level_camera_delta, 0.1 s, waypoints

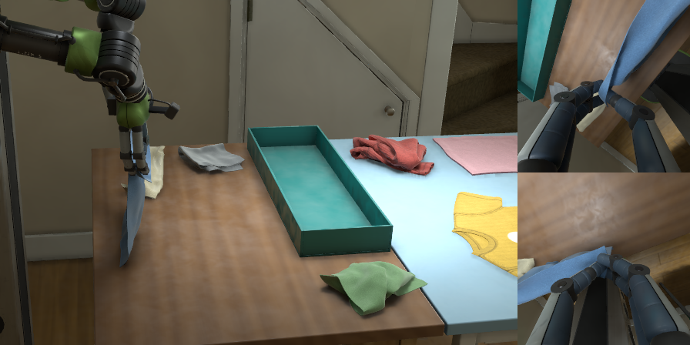R -200 586 1375, 5 100 1, -13 2 -99, 0, tips 0 -6 145, 12 -1 146, -12 3 148. L -237 563 1602, 36 93 5, -77 33 -54, 0, tips 0 4 146, 12 -6 148, -12 -4 146. Base. Camera 788, 1 39 92, 100 -4 0

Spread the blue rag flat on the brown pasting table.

R520524504500499500500t500513493i500490495m500487494 L525526505500500500501t500485492i500515493m500510495 B500500500
